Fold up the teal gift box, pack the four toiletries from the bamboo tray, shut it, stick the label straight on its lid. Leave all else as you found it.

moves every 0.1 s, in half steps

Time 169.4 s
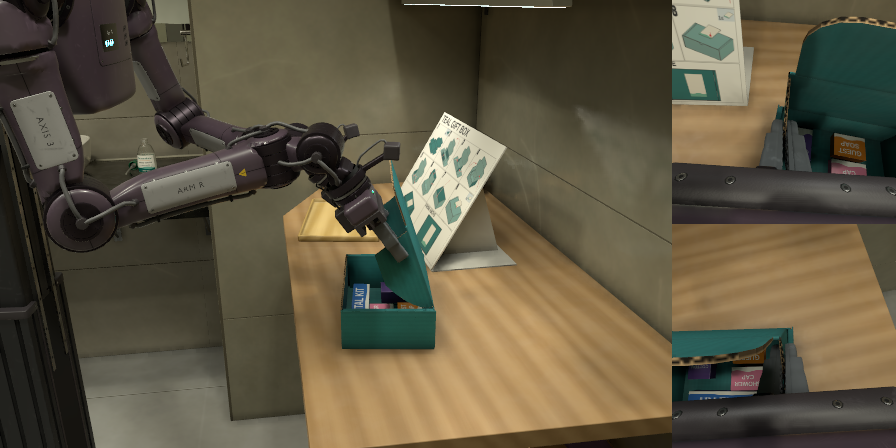C520 R523598478560580499499500400003e409566452 L521599531578563504507498400003e413561587

R474534501504504469500 L475526497500494467500e498496513
R476538500504502469500 L475528499502498467500e494500503
R480540500502500469507 L479530498502500467500e490506492
R479542498502496469500 L484530499502500467500
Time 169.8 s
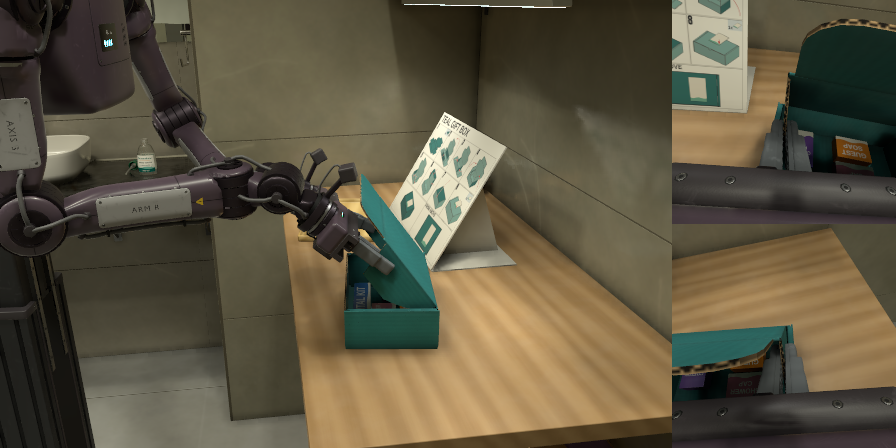C520 R519603478579561499498502400003e392567452 L516605531591540505507497400003e412561589

R481540497501496471500 L484528499502502469500
R487530498501498486500 L489516498503500481500
R494518501502498498500
hold
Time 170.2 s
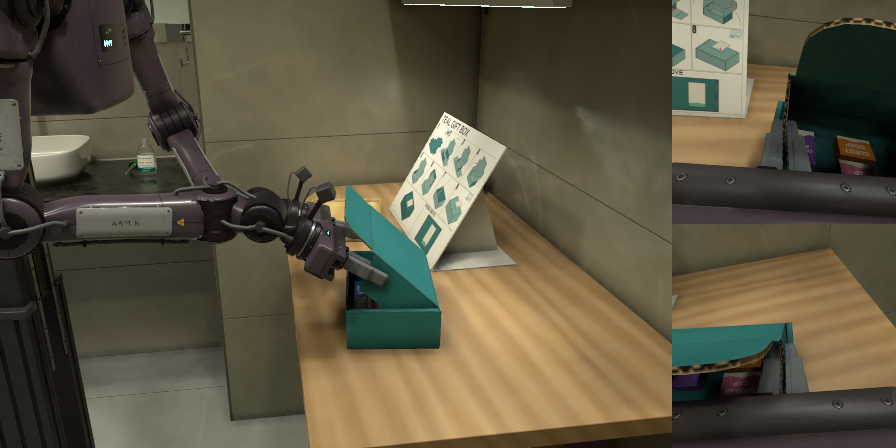C520 R517606477586551500499502400003e386567450 L514608530596529505506497400003e410562586

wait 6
L500500498
hold
hold
R498508500501498504521 L500500500500500500504
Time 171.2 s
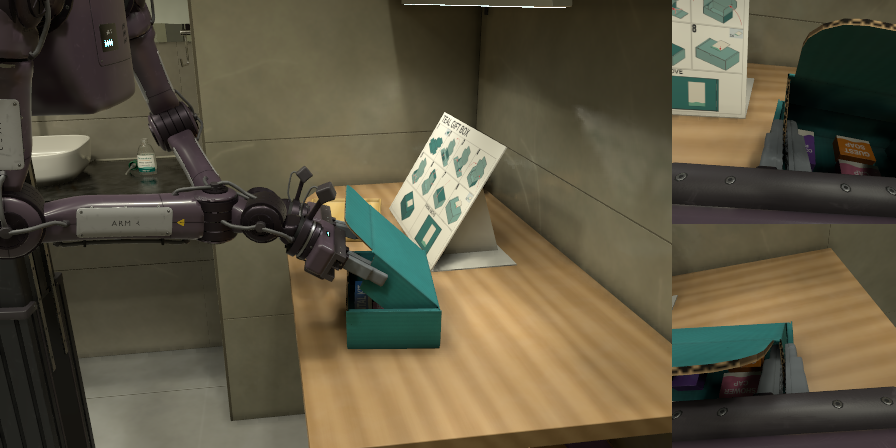C520 R517607477586551500499502400003e385567450 L514608530596529505506497400003e410562586

hold
hold
hold
L498496498
